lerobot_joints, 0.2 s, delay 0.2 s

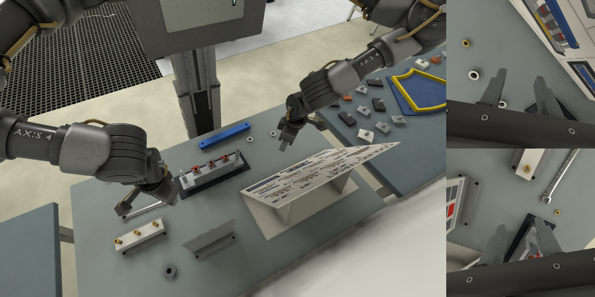R joints 89 35 -119 114 -62 -12 33, 437 -255 170, -1 0 -100, -73 -68 0, 42. L joints 82 25 -126 118 -57 -24 37, 370 200 112, 0 0 -100, 62 -78 0, 42. Torso joints 920. Base. Camera 675 -163 741, -50 19 -85, 37 93 -1
{"right_j1.pos": 89.2, "right_j2.pos": 35.3, "right_j3.pos": -119.5, "right_j4.pos": 113.5, "right_j5.pos": -62.3, "right_j6.pos": -11.7, "right_j7.pos": 32.6, "right_grip.pos": 39, "left_j1.pos": 82.1, "left_j2.pos": 24.8, "left_j3.pos": -126.0, "left_j4.pos": 117.9, "left_j5.pos": -57.1, "left_j6.pos": -24.0, "left_j7.pos": 36.9, "left_grip.pos": 39, "t1.pos": 920.5, "forward.pos": 0.0, "left.pos": 0.0, "turn_left.pos": 0.0}

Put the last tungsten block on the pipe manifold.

{"right_j1.pos": 87.3, "right_j2.pos": 35.3, "right_j3.pos": -115.7, "right_j4.pos": 95.4, "right_j5.pos": -63.0, "right_j6.pos": -5.1, "right_j7.pos": 59.8, "right_grip.pos": 39, "left_j1.pos": 81.8, "left_j2.pos": 24.8, "left_j3.pos": -126.1, "left_j4.pos": 117.6, "left_j5.pos": -56.9, "left_j6.pos": -24.1, "left_j7.pos": 36.6, "left_grip.pos": 39, "t1.pos": 922.3, "forward.pos": 0.0, "left.pos": 0.0, "turn_left.pos": 0.0}
